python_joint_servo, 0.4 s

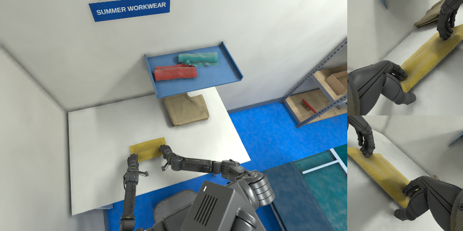R joints 18 18 -63 88 -19 -54 74, 460 -7 22, 17 11 -98, 98 5 18, 42, tips 13 11 105, 18 67 105, 3 67 105, -11 67 102, -23 69 92. L joints 0 23 -25 92 12 -36 17, 479 166 22, 16 -9 -98, -96 22 -18, 42, tips 13 -12 105, 18 -67 105, 3 -67 105, -10 -67 102, -23 -69 92. Torso joints 871. Base. Camera 151 126 1214, 40 -24 -88, -42 -91 6
right.servo_j([0.311, 0.306, -1.101, 1.529, -0.331, -0.944, 1.289])
right.gripper.move(0.042)
right.move_thumb(0.013, 0.011, 0.105)
right.move_index(0.018, 0.067, 0.105)
right.move_middle(0.003, 0.067, 0.105)
right.move_ring(-0.011, 0.067, 0.102)
right.move_little(-0.023, 0.069, 0.092)
left.servo_j([-0.005, 0.405, -0.430, 1.610, 0.203, -0.623, 0.293])
left.gripper.move(0.042)
left.move_thumb(0.013, -0.012, 0.105)
left.move_index(0.018, -0.067, 0.105)
left.move_middle(0.003, -0.067, 0.105)
left.move_ring(-0.010, -0.067, 0.102)
left.move_little(-0.023, -0.069, 0.092)
torso.move(0.871)
base.move(0.000, 0.000, 0.000)

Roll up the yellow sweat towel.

right.servo_j([0.321, 0.301, -1.098, 1.515, -0.315, -0.938, 1.281])
right.gripper.move(0.032)
right.move_thumb(0.013, 0.016, 0.105)
right.move_index(0.018, 0.061, 0.105)
right.move_middle(0.003, 0.061, 0.105)
right.move_ring(-0.011, 0.063, 0.102)
right.move_little(-0.023, 0.064, 0.092)
left.servo_j([0.014, 0.401, -0.435, 1.595, 0.209, -0.629, 0.290])
left.gripper.move(0.032)
left.move_thumb(0.013, -0.017, 0.105)
left.move_index(0.018, -0.062, 0.105)
left.move_middle(0.003, -0.062, 0.105)
left.move_ring(-0.010, -0.062, 0.102)
left.move_little(-0.023, -0.064, 0.092)
